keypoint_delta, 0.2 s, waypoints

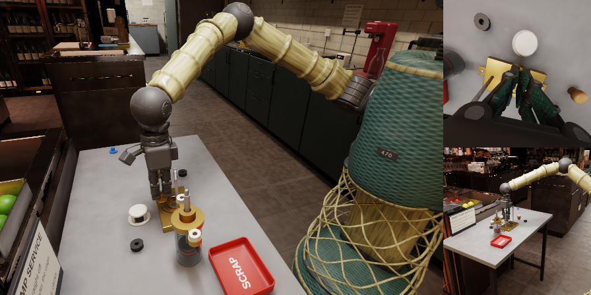R -147 417 513, 0 100 0, -37 0 93, 7. Base. Camera 496, 1 48 87, 100 -3 0

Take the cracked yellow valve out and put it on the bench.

R417506526494501507500500494 B500500500
